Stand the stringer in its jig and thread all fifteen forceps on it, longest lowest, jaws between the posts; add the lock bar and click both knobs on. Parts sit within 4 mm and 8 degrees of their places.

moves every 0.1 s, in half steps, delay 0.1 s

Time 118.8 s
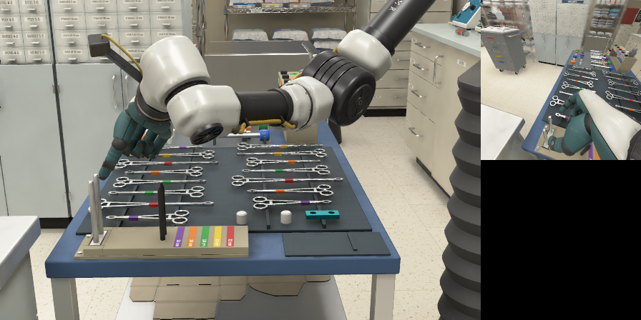C518 R452572469446584501502501600034t515513624i515580625m506543574r490541566l479539560e540549490

hold
hold
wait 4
R503498497
hold
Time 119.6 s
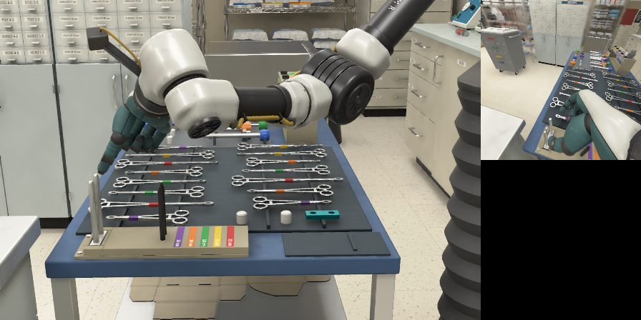C518 R452571470446584501502500600034t515513624i515580625m506543574r490541566l479539560e540548490

R503496500
hold
hold
hold
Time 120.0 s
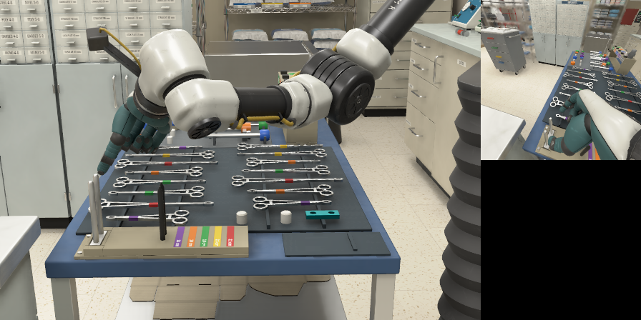C518 R452571469446584501502501600034t515513624i515580625m506543574r490541566l479539560e540548490

R503496500t500498501i501504501m500500505
Rt500490501i503511501m499502521
Rt500481500i505520500m499523542
Rt500479498i506520498m500555544
Rt500484497i506514497m501554528
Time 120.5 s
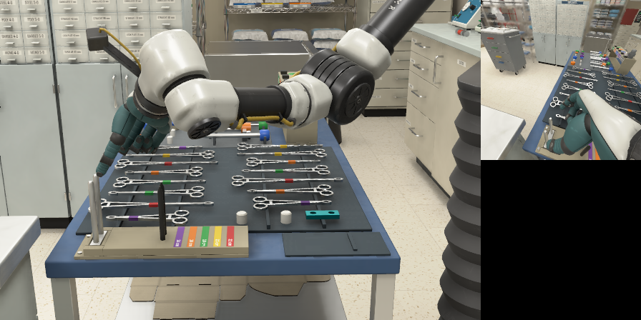C518 R451571469446584501502500600051t515503625i518592627m505546597r490541566l479539560e540548489

Rt500492498m501537509
Rm501518500
hold
Ri501504499
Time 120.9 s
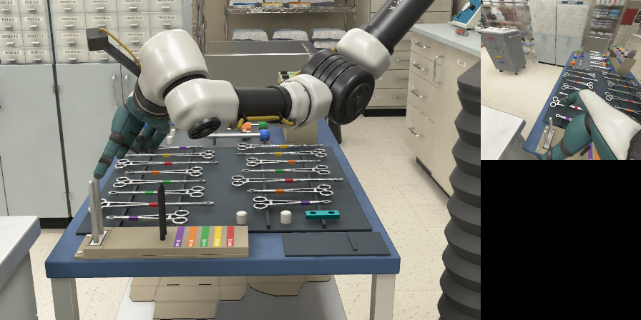C518 R451571469446584501502501600096t515488623i523602625m506602626r490541566l479539560e540548489

hold
hold
hold
hold
